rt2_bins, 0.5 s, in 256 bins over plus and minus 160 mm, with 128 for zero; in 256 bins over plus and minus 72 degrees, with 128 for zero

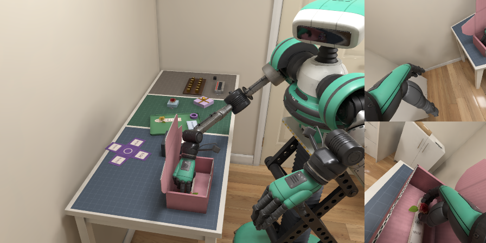R 516 66 23, 2 2 -100, 44 90 3, 27, tips 15 27 125, 24 69 126, 6 68 125, -10 42 56, -22 42 51. L 359 476 316, 0 0 -100, -100 0 0, 96, tips 15 12 123, 21 -106 124, 4 -106 125, -13 -107 122, -28 -104 102. Base. Camera 652 959 888, -11 -85 -51, -99 14 -2

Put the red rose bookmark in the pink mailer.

0 128 128 128 128 128 128 153 128 120 128 128 134 128 128 134 128 128 127 129 128 127 129 128 128 128 128 128 128 0 128 128 128 128 128 128 128 128 128 128 128 128 128 128 128 128 128 128
